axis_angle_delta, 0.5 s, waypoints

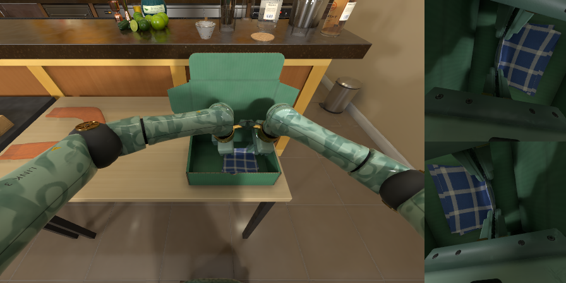R 573 -147 38, 25 23 -94, 97 1 26, 3. L 571 -68 39, 25 -23 -94, -97 1 -26, 4. Base. Head 0 49. Camera 178 0 530, 66 0 -75, 0 -100 0

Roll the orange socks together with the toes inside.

right position: 0.6 0.1 -0.7; rotation: -0.06 -1.00 0.03 1.2; gripper: 3.0
left position: 0.7 0.0 -0.7; rotation: -0.06 -1.00 0.00 0.9; gripper: 3.0
base: 0.0 0.0 0.0
